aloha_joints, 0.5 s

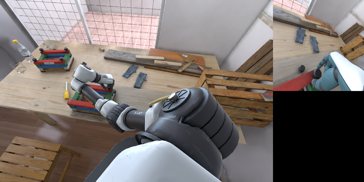R joints 33 -1 61 -37 -104 104, 500 -328 159, 0 0 -100, -33 -95 0, 21, tips 14 22 125, 14 73 125, 7 45 63, -10 42 56, -22 41 51. Torso joints 450. Base. Head -51 54. Camera 40 -60 793, 37 -45 -81, -77 -64 0
[0.573, -0.020, 1.061, -0.646, -1.819, 1.813, 0.22, 0.014, 0.022, 0.125, 0.014, 0.073, 0.125, 0.007, 0.045, 0.063, -0.010, 0.042, 0.056, -0.022, 0.041, 0.051, 0.450, 0.000, 0.000, 0.000, -0.882, 0.939]

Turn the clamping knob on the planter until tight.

[0.259, 0.057, 1.567, -0.419, -1.382, 0.821, 0.27, 0.015, 0.018, 0.125, 0.015, 0.075, 0.125, 0.006, 0.043, 0.072, -0.010, 0.040, 0.066, -0.021, 0.039, 0.058, 0.450, 0.000, 0.000, 0.000, -0.882, 0.939]
